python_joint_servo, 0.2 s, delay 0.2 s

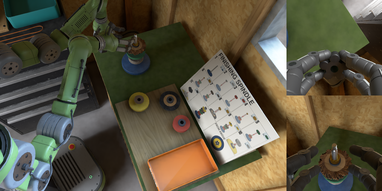R joints -38 -5 71 49 128 73 -77, 649 104 258, 86 10 -50, 11 -99 0, 49, tips 18 -33 146, 18 32 146, -18 32 146, -18 -32 146. L joints 9 35 18 52 131 133 66, 631 288 75, 0 0 -100, -57 82 0, 10, tips 19 13 146, 18 -13 146, -18 -22 147, -18 23 146. Torso joints 738. Base. Camera 283 -482 1073, 28 34 -90, 80 -60 2
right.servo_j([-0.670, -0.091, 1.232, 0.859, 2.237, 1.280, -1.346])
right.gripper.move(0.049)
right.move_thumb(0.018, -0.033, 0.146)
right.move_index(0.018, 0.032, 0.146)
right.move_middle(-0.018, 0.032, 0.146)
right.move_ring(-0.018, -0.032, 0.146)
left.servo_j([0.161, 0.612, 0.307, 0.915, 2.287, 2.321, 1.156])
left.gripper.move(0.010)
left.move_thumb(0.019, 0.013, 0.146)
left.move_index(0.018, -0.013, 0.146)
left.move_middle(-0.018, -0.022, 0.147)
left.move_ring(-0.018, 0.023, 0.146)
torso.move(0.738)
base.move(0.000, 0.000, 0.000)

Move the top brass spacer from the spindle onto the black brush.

right.servo_j([-0.632, 0.033, 1.085, 0.768, 2.279, 1.139, -1.265])
right.gripper.move(0.050)
right.move_index(0.018, 0.033, 0.147)
right.move_ring(-0.018, -0.032, 0.147)
left.gripper.move(0.000)
left.move_thumb(0.018, 0.004, 0.142)
left.move_index(0.018, -0.001, 0.141)
left.move_middle(-0.018, 0.008, 0.133)
left.move_ring(-0.018, -0.005, 0.135)
